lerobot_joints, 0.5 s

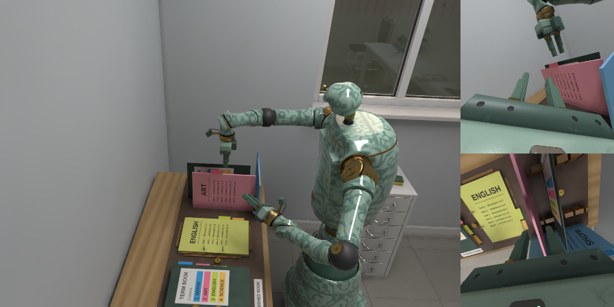R joints 91 9 -69 67 128 -136 -69, 558 -55 284, 0 -1 -100, -8 -100 1, 35. L joints 44 66 -79 123 -85 -43 -57, 460 152 253, 72 -66 22, -45 -68 -58, 34. Torso joints 337. Base. Camera 528 1350 1193, 1 -85 -52, -100 -3 3
{"right_j1.pos": 91.5, "right_j2.pos": 8.9, "right_j3.pos": -68.8, "right_j4.pos": 66.8, "right_j5.pos": 127.5, "right_j6.pos": -136.4, "right_j7.pos": -69.5, "right_grip.pos": 32, "left_j1.pos": 44.3, "left_j2.pos": 65.6, "left_j3.pos": -78.7, "left_j4.pos": 122.7, "left_j5.pos": -85.1, "left_j6.pos": -42.5, "left_j7.pos": -56.9, "left_grip.pos": 31, "t1.pos": 337.2, "forward.pos": 0.0, "left.pos": 0.0, "turn_left.pos": 0.0}

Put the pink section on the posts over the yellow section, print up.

{"right_j1.pos": 91.4, "right_j2.pos": 8.9, "right_j3.pos": -68.7, "right_j4.pos": 66.9, "right_j5.pos": 127.5, "right_j6.pos": -136.3, "right_j7.pos": -69.4, "right_grip.pos": 32, "left_j1.pos": 44.3, "left_j2.pos": 65.5, "left_j3.pos": -78.7, "left_j4.pos": 122.7, "left_j5.pos": -85.1, "left_j6.pos": -42.5, "left_j7.pos": -57.0, "left_grip.pos": 31, "t1.pos": 337.2, "forward.pos": 3.7, "left.pos": -24.6, "turn_left.pos": 3.3}
